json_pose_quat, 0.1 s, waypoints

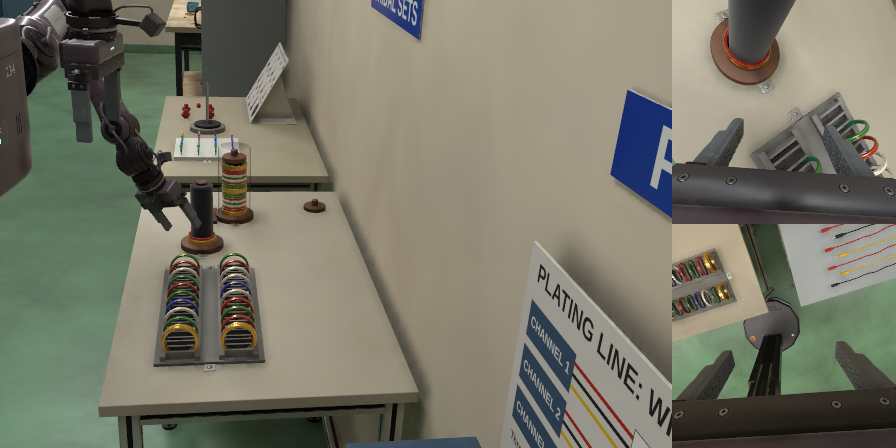R 348 -141 548, 0 0 -100, 0 -100 0, 110. L 292 516 110, 43 27 -86, 86 -41 30, 86. Base. Camera 736 -1193 858, -4 92 -39, 100 6 5
{"right": {"position": [0.348, -0.141, 0.548], "rotation": [0.001, 1.000, 0.000, -0.001], "gripper": 0.110}, "left": {"position": [0.292, 0.516, 0.110], "rotation": [0.011, 0.797, 0.543, 0.264], "gripper": 0.086}, "base": [0.000, 0.000, 0.000]}

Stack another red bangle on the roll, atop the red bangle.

{"right": {"rotation": [0.000, 1.000, 0.000, 0.000]}, "left": {"position": [0.298, 0.497, 0.113], "rotation": [0.036, 0.781, 0.590, 0.203]}}
